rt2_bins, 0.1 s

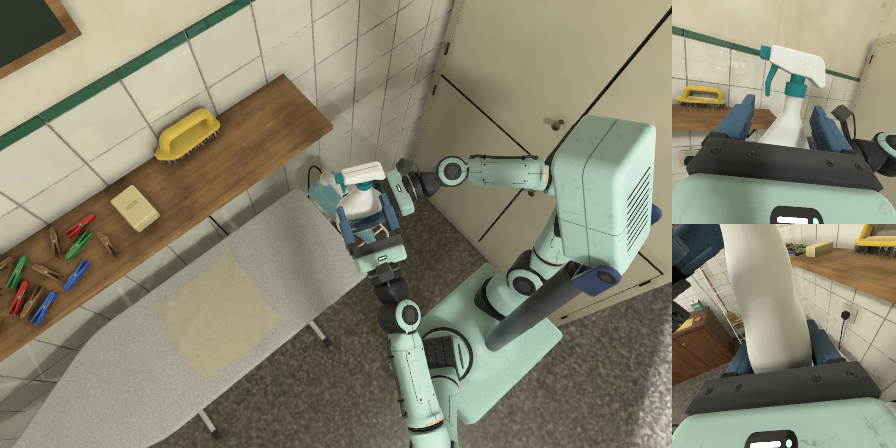R 338 161 1333, 34 91 -23, 94 -35 0, 60. L 302 176 1444, 90 -34 27, -35 -94 0, 78. Camera 44 458 2297, 29 -24 -93, -64 -77 0

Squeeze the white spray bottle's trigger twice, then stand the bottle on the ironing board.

0 128 128 128 128 128 128 118 134 125 130 128 128 128 44
